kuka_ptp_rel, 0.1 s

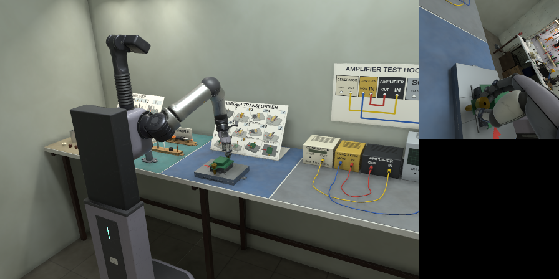R joints 128 28 17 95 -55 -81 170, 425 -278 85, -1 1 -100, -77 -64 0, 17, tips 12 23 104, 21 52 105, 5 54 104, -8 36 47. Torso joints 752. Base. Camera -986 -1073 766, 79 50 -35, 52 -85 -6

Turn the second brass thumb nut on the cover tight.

PTP_REL {A1 0.52, A2 -2.47, A3 -2.61, A4 -0.21, A5 2.88, A6 1.37, A7 -1.95}
GRIP(4.0)
SET_thumb({thumb_x -0.7, thumb_y -7.5, thumb_z 2.1})
SET_index({index_x 0.9, index_y 3.9, index_z 0.9})
SET_middle({middle_x -0.1, middle_y 2.6, middle_z 0.8})
